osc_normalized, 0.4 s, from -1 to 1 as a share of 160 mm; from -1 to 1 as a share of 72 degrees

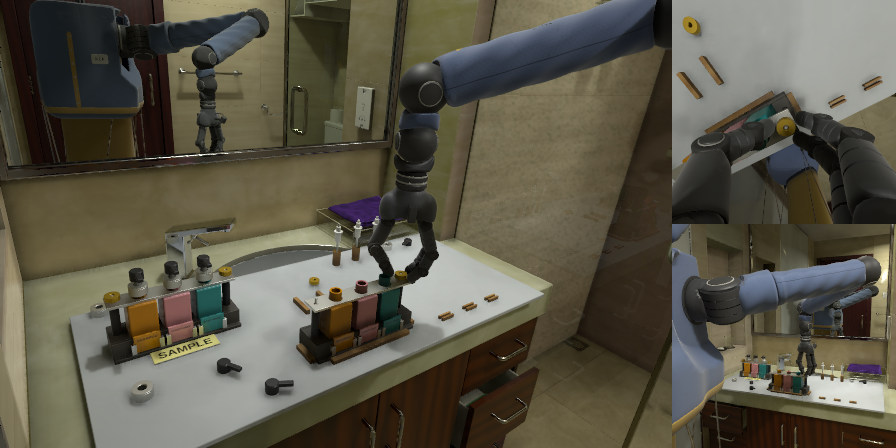R 672 -419 940, 0 0 -100, -67 -74 0, 24, tips 0 -24 176, 15 23 178, -15 23 178. Base. Camera 192 242 1348, 67 -65 -37, -68 -73 6

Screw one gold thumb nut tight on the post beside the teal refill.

[0.003, 0.001, 0.008, 0.000, 0.000, 0.000, 0.84, 0.000, 0.042, 0.003, 0.000, -0.043, 0.000, 0.000, -0.050, 0.003, 0.000, 0.000, 0.000]
